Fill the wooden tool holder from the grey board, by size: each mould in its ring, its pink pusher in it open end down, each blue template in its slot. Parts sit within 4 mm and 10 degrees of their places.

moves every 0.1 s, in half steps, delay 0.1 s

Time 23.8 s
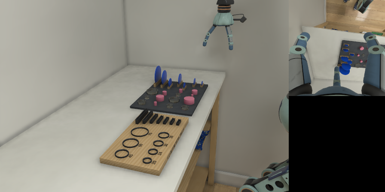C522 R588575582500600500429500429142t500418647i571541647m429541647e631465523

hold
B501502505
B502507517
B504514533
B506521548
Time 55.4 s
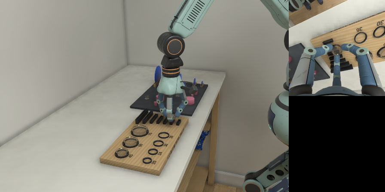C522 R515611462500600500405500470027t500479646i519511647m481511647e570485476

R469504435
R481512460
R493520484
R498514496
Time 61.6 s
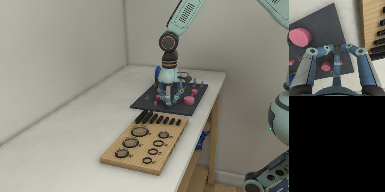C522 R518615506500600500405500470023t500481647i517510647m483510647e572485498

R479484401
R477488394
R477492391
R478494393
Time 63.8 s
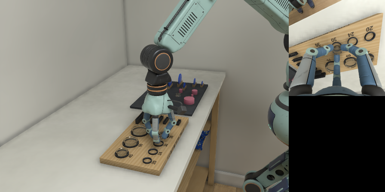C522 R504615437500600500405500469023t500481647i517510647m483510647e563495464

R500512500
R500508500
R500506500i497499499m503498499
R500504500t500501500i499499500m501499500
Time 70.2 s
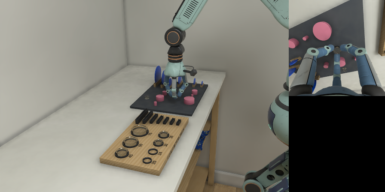C522 R524614517500600501405500470019t500483647i516509646m485509647e575483501

R472496400
R472496400
R473496399
R471496397
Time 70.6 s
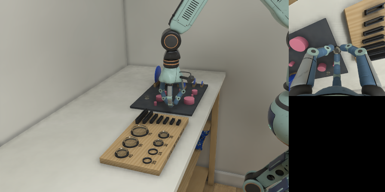C522 R518613495500600501405500470019t500483647i516509646m485509647e572483491

R470496399
R472494400
R473496399
R472496400
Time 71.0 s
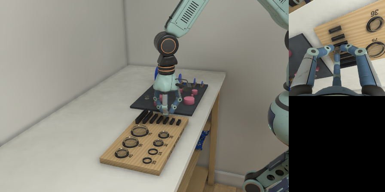C522 R512612472500600500405500470019t500483647i516509646m485509647e569486481

R470496402
R472496400
R471496397
R472496400
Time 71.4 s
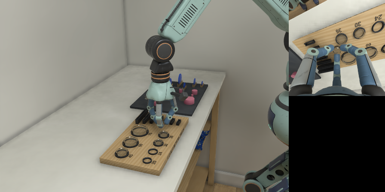C522 R506611450500600500405500469019t500483647i516509646m485509647e566491470

R472500400
R475504411
R480508428
R488514458
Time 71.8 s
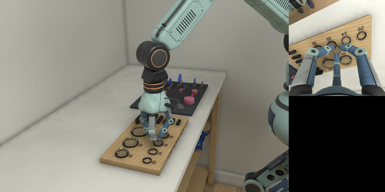C522 R501611429501600500405501469019t500483647i516509646m485509647e562498460

R496520483
R498514496
hold
hold
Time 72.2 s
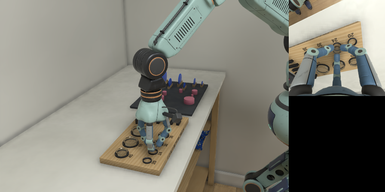C522 R499614425500600500405500469019t500483647i516509646m485509647e561501458

Rt500504498i496498499
hold
hold
R502506501
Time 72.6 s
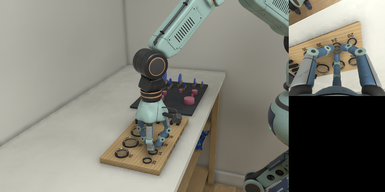C522 R499614425500600500405500469019t500483647i516509647m485509647e561500458

R502510501
R500512500
R500510500
R500508500
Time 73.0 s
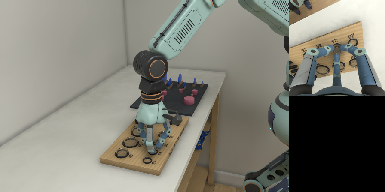C522 R499617425500600500405500469019t500483647i516509647m485509647e560502458

R500506500t500503499i496498498m503498499
Rt500501500i499499500m501499500
Rt500499500i501501500m499501500
R500500500500498500500t500497500i503502500m497502500
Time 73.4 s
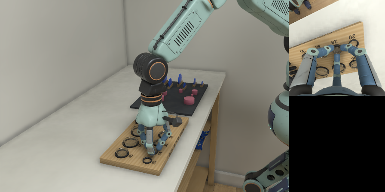C522 R499617425500600500405500469020t500483647i516509647m485510647e560502458

hold
hold
Rt500499500m499500500
hold
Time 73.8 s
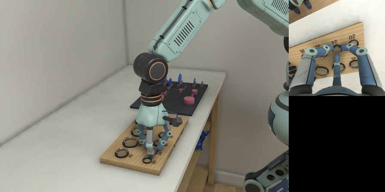C522 R499617425500600500405500469026t500480647i519511647m482511647e560502458

R500498500i500499500
R500488500
R500478506
R500476528i499500500
R499480557
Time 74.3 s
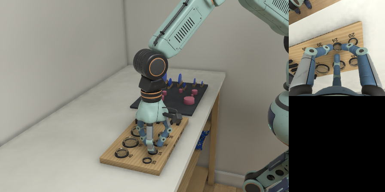C522 R499614428500600500405500469026t500480647i519510647m482511647e561499460

R497484584
R496490604
R497496610
R495498608
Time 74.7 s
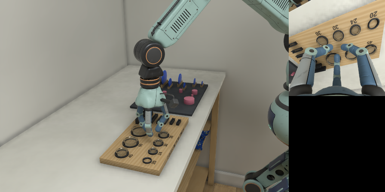C522 R499611449500600499405500469026t500480647i518511647m482511647e563494471

R496498607
R498500608
R496498607
R497500610
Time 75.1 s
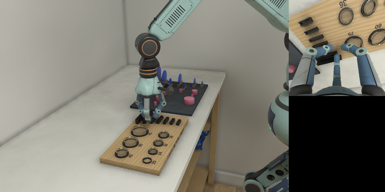C522 R498611473500600499405500469026t500480647i518511647m482511647e563492482

R496500607
R496498607
R496498607
R496500607
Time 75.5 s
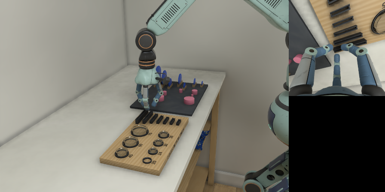C522 R497611497500600499405500469026t500480647i518511647m482511647e563493493

R496500607
R498500605
R498500608
R496502607
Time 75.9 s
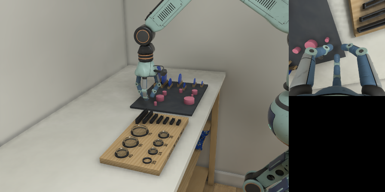C522 R496611521500600499405500469026t500480647i518511647m482511647e563496504

R495506595
R498510577
R498518546
R499520517
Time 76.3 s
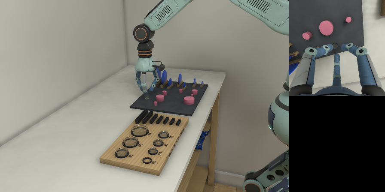C522 R495613537500600499405500469026t500480647i518511647m482511647e562502512

R499514504
hold
R500500500
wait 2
R500510500
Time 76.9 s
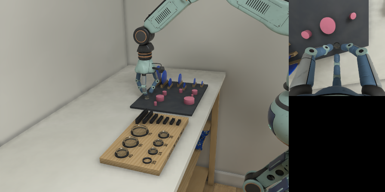C522 R495615538500600500405500469026t500480647i518511647m482511647e562503513

R503520500
R503524500
R500524500
R500516500500502500500
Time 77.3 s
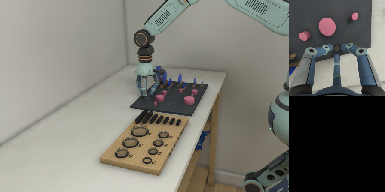C522 R495619538500600500405500469026t500480647i518511647m482511647e560505513

R500510500
hold
hold
Rt500506500i495497500m505497500
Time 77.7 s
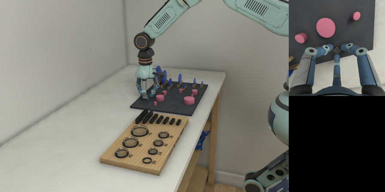C522 R495621538500600500405500469026t500480647i518510647m482511647e560506513

hold
Rt500506500
Rt500504500
Rt500504498i495497497m505497497
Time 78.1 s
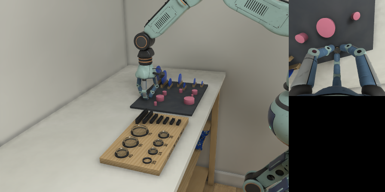C522 R495621538500600500405500469018t500485648i515509647m485509647e560506513

hold
R500496500
R500484500
R499472486
